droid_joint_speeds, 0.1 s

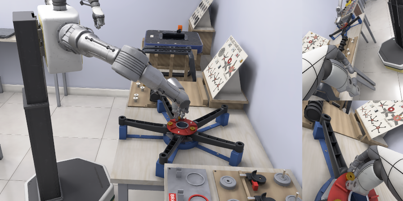R joints 46 89 -82 100 -69 16 148, 524 -401 873, 1 1 -100, 84 54 1, 17, tips 16 34 134, 26 68 136, 7 66 135, -11 47 60. L joints 81 119 -91 103 145 -77 -90, 366 578 1093, 0 0 -100, -17 99 0, 4, tips 17 -36 122, 19 -66 124, 7 -47 80, -11 -43 71. Torso joints 760. Base. Camera -117 -1516 1620, 36 81 -46, 92 -38 4

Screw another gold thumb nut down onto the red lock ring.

[0.02, 0.02, 0.00, 0.02, -0.01, 0.01, 0.02, 0.83, 0.000, -0.025, 0.005, 0.000, 0.020, 0.005, 0.000, 0.017, 0.006, 0.000, 0.000, 0.000, 0.00, 0.00, 0.00, 0.00, 0.00, 0.00, 0.00, 0.96, 0.000, 0.000, 0.000, 0.000, 0.000, 0.000, 0.000, 0.000, 0.000, 0.000, 0.000, 0.000, 0.000, 0.000, 0.000, 0.00]
